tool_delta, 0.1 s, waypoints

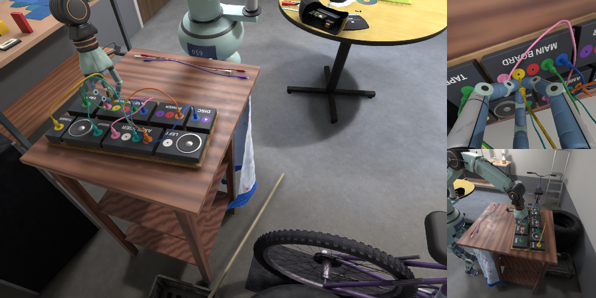R -378 522 653, 11 97 -20, 51 -23 -83, 6, tips 0 -11 144, 11 3 145, -11 4 146. Base. Camera 1478, -4 77 63, 100 5 0

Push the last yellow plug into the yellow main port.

R500498510499501500494t500501499i491498496m509497496 B500500500
